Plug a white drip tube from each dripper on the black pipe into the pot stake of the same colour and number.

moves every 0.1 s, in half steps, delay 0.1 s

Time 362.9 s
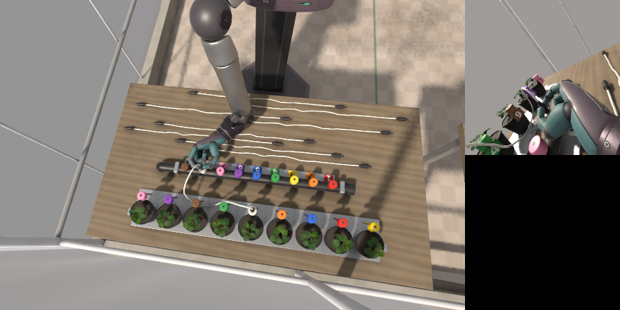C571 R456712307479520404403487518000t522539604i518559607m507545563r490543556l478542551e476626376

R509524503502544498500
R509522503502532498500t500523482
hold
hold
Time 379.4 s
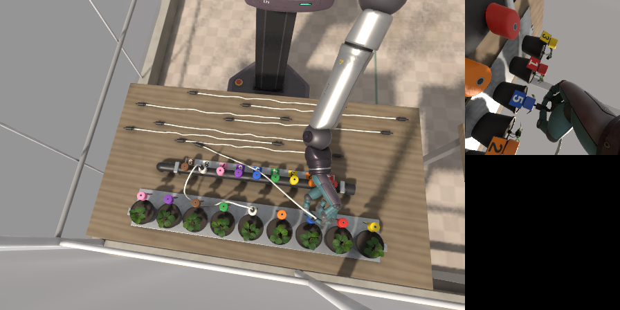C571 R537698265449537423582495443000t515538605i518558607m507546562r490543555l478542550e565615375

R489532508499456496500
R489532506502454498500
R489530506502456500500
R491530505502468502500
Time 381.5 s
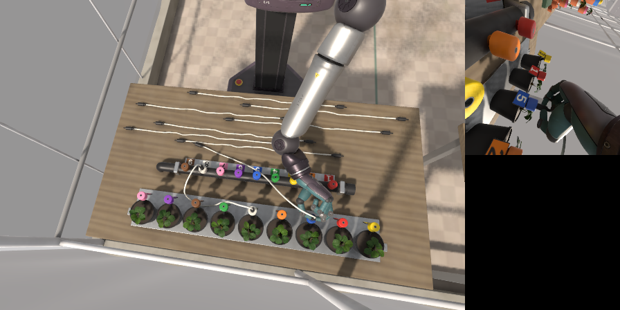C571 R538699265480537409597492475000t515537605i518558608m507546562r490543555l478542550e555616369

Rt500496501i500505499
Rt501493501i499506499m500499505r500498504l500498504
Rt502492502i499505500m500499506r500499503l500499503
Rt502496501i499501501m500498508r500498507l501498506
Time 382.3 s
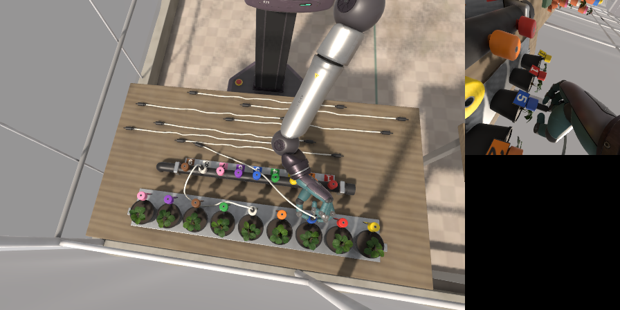C571 R538699265480538410597492475010t517529607i517565608m506543573r490541562l479539557e555616369

R508476549501506496500r500500502
R508458568504520489500r500500502l501500502
R490456578509536482500e544420540
R462470583515548478500r500500502l500500501
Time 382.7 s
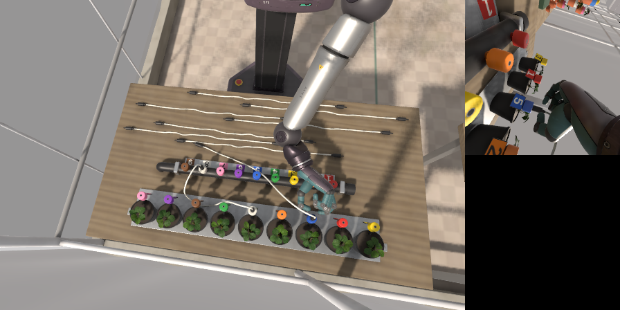C571 R539695273476540411594489469009t518530607i517565608m506543574r490541565l479539559e560606374

R429494580516552475500
R406510573516552475500
R395520569514550476500
R393522567514550476500
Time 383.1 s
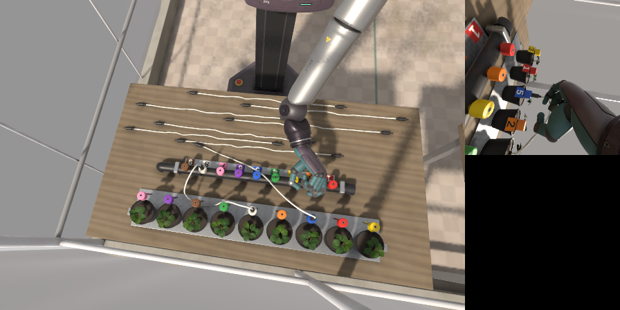C571 R526694287457552426579481441009t518530607i517565608m506543574r490541566l478539560e560598376

R393524567514550476500
R393524567514550476500
R391524567515550478500
R391524567515550478500
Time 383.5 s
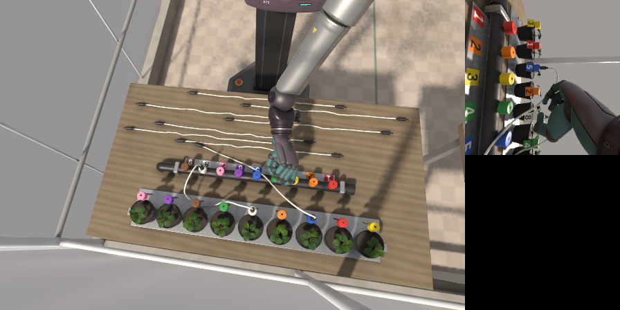C571 R507699299447565446554477419009t518530607i517565608m506543574r490541566l478539560e553594375

R391524567515550478500
R391524565513550476500
R391524567514550476500e446490490
R391524565514550476500e440488491
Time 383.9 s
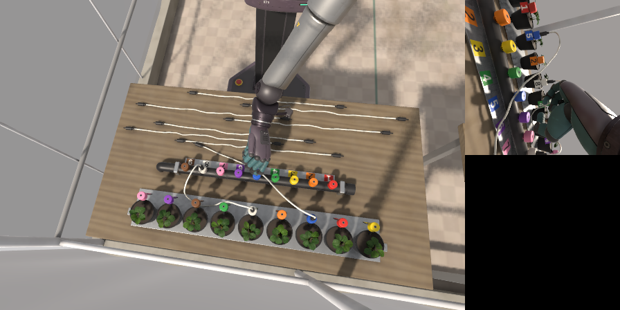C571 R486705312444578471521480404009t518530607i517565608m506543574r490541566l478539560e544591373

R391524567514550476500
R389524567514550476500
R389524567514550476500
R389524567514552476500
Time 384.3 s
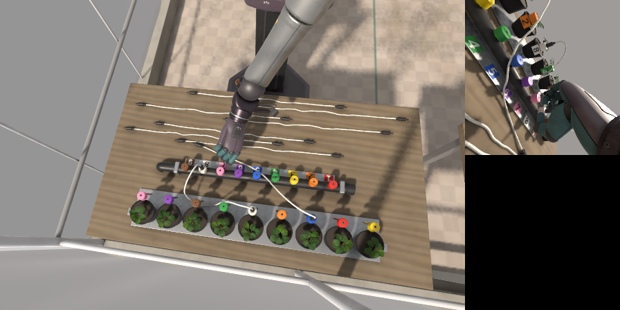C571 R469709323450586492493486401009t518530607i517565608m506543574r490541566l478539560e531589372

R396526562515548478500
R409530556511540482500
R431532541508528487500
R452534530505520491500
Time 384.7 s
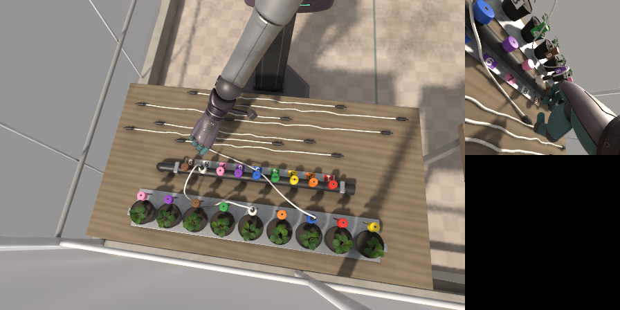C571 R452714334462592511465497406009t518530607i517565608m506543574r490541566l478539560e517590371

R472526516503510495500
R487516508
hold
R500500502500500500500
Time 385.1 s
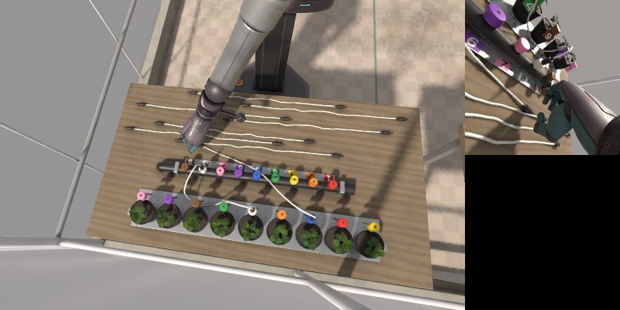C571 R448719337466593515459500409009t518530607i517565608m506543574r490541566l478539560e513592370

hold
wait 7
R502516498
R503532495
R503542495500498500500
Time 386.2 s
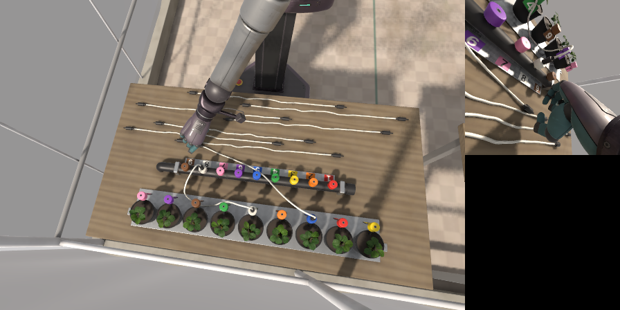C571 R448721336466593515459500409009t518530607i517565608m506543574r490541566l478539560e514595369

R504540497
R502532500
R500526500
R497516496
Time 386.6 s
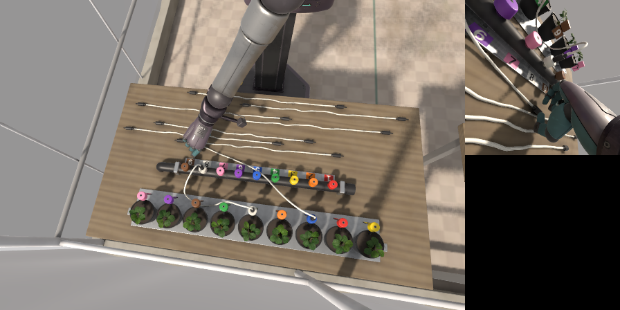C571 R449727336466593515460500408009t518530607i517565608m506543574r490541566l478539560e514600367

R495508493
R494502489
R494500487
R495502491
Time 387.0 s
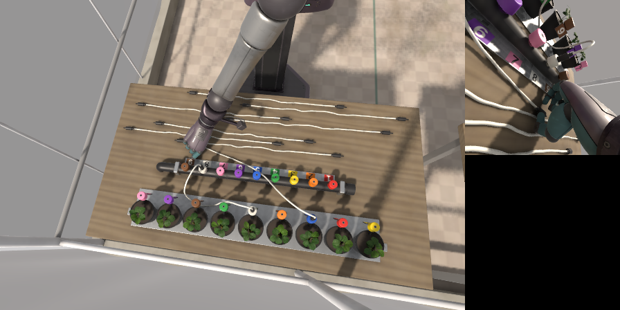C571 R448729334466593515460500408009t517530607i517565608m506543574r490541566l478539560e513602367

R497506496
R498510500
R500510502
hold
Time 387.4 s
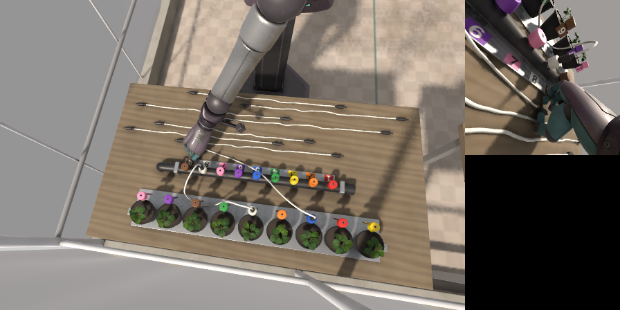C571 R447730333465593515460500408009t517530607i518564608m506543574r490541566l478539560e513603366

hold
Rt500505500i500495500
hold
hold
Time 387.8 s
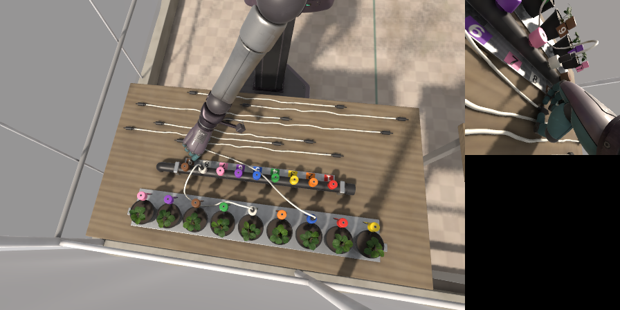C571 R447730333465593515460500408007t517531607i518563608m506543574r490541566l478539560e513604366

Ri501495501
R501504504
Rt501498500i500500501
Rt502511494i502489494m500500499r500500498l501501499
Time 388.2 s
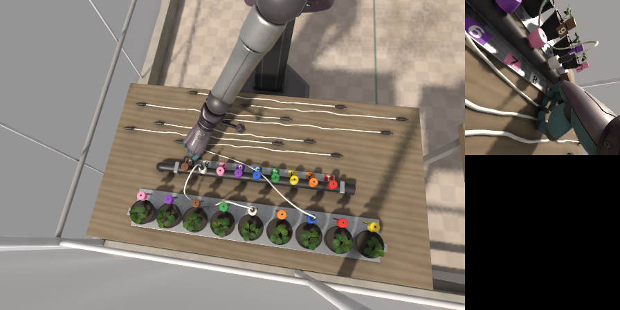C571 R447730332465593515460499408003t517533607i519559608m506543574r490541566l478539560e513603366

Rt503523485i504479485m500500497r500500497l501500497
Rt505530478i507473478l501500497
Rm500500497r500500497l501500497
Rt505527481m500500497r500500497l501500497
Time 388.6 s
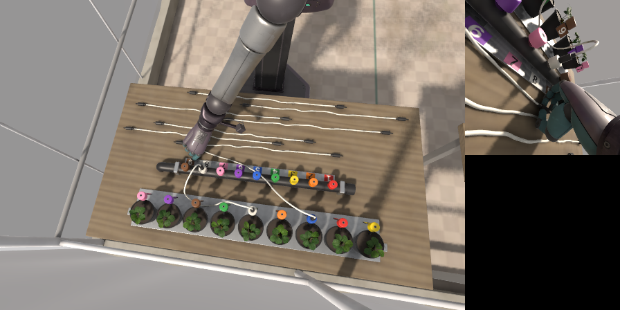C571 R447730332465593515460499408000t517537604i519558607m506543571r490541563l479539557e513604366

Rm500500497
Rm500500497r500500497l500500498
hold
Rm500500497r500500497l500501498
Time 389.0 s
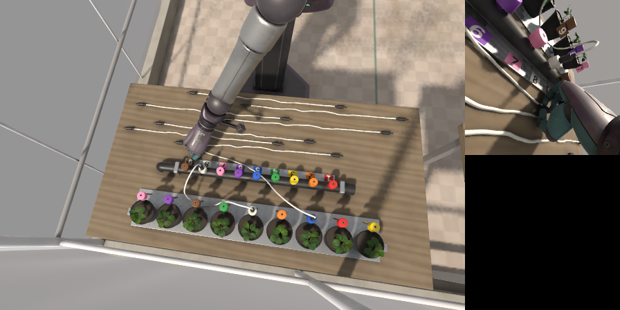C571 R447730333465593515460499408000t517538604i518558607m506543568r491540560l479539554e513604366

hold
Rm500500497r499501498
Rm500501498l500501499
R499502504
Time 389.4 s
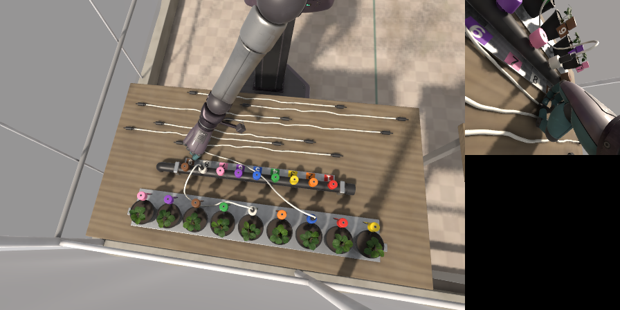C571 R447730333465593515460499408000t517538604i518558607m506543564r490541558l479540552e513604366

R499492504m500501499r500501499l500501499
R501480504
R504468499t504524482i506473479m500501499r500501499l500501499
R512462496498500498500t504521486i506476483m500501498r500501498l500501499
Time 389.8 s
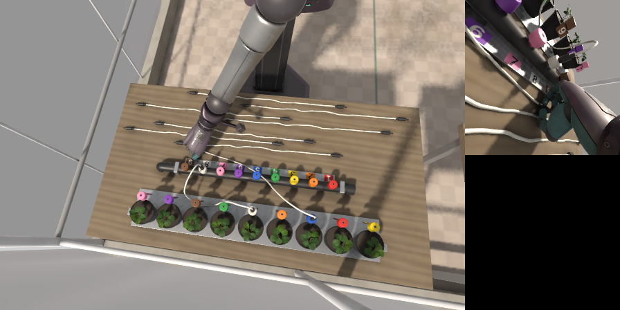C571 R447728333466593515460500408000t517538604i518558607m506545563r490542557l478541551e513601367

R517462493491504493500t503517490i505479487m500501497r500501498l500501498
R521462493482510487500t502513492i503483490r500501498
R530452487471518480500t502511494i503485492m500500499r499501499
R544440481460522474500m500500501l500500501
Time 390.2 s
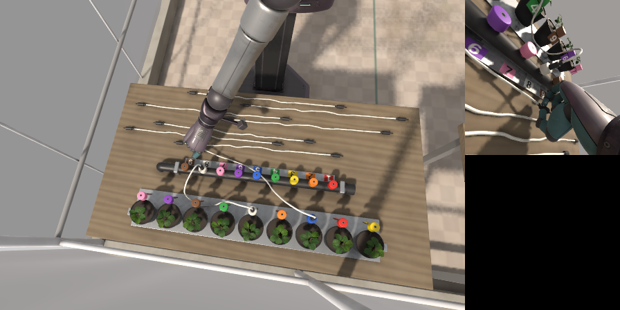C571 R451722331470595510457496410000t517537605i519558608m506546560r490543554l478542549e511593370

R557428475453528469500
R565422472448530465500
R568420469446530464500t502513493m500500501r500500501
R570420469444530464500t502515492i503485490
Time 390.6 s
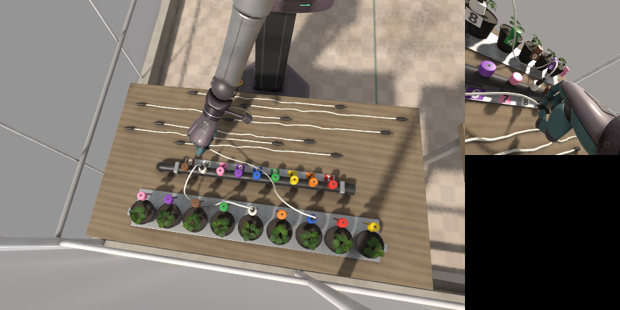C571 R461710326488598486441482422000t517536605i519558608m506546561r489543555l477543550e505581378

R568424471444530464500
R569430473446530464500t502513493i503486491
R563440476446530464500t503516491i504483489
R561448477446530464500
